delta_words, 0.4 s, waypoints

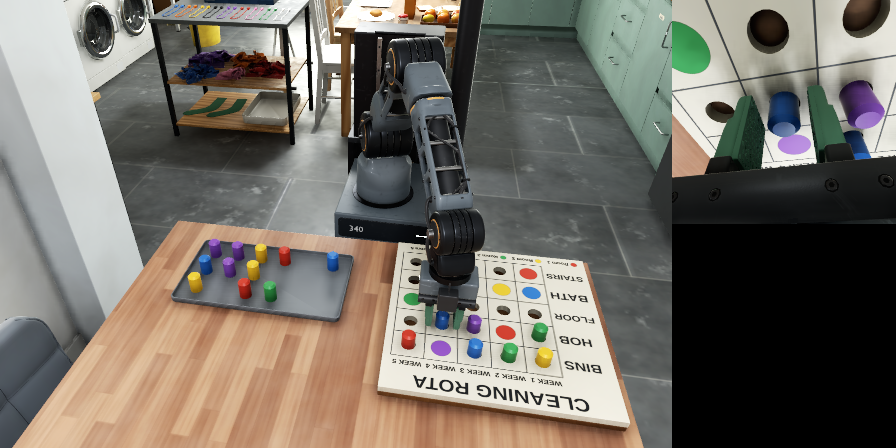R 182 688 661, 0 100 0, 98 0 -18, 38. Base. Camera 1665, -1 59 81, 100 1 0

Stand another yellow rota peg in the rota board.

R left 1 up 19 B500500500
